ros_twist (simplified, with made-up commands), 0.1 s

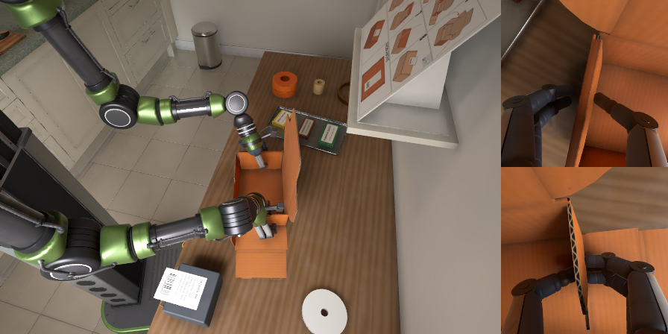R 558 -82 5, 41 -3 -91, -13 -99 -2, 0, tips 0 -7 126, 12 7 129, -12 7 126. L 566 153 33, 35 2 -94, 1 -100 -2, 29, tips 0 21 140, 12 -24 137, -12 -26 145. Base. Camera 489 -457 812, 2 60 -80, 99 -9 -4

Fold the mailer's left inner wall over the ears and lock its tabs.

right_twist: {linear: {x: 0.000, y: 0.000, z: 0.000}, angular: {x: 0.00, y: 0.00, z: 0.00}}
right_gripper: {position: 0.000}
right_thumb: {thumb_x: 0.000, thumb_y: 0.000, thumb_z: 0.000}
right_index: {index_x: 0.000, index_y: 0.000, index_z: 0.000}
right_middle: {middle_x: 0.000, middle_y: 0.000, middle_z: 0.000}
left_twist: {linear: {x: 0.005, y: -0.011, z: -0.003}, angular: {x: -0.06, y: -0.43, z: -0.04}}
left_gripper: {position: 0.028}
left_thumb: {thumb_x: 0.000, thumb_y: -0.012, thumb_z: -0.002}
left_index: {index_x: 0.000, index_y: 0.018, index_z: 0.000}
left_middle: {middle_x: 0.000, middle_y: 0.019, middle_z: 0.000}
cmd_vel: {linear: {x: 0.000, y: 0.000}, angular: {z: 0.00}}
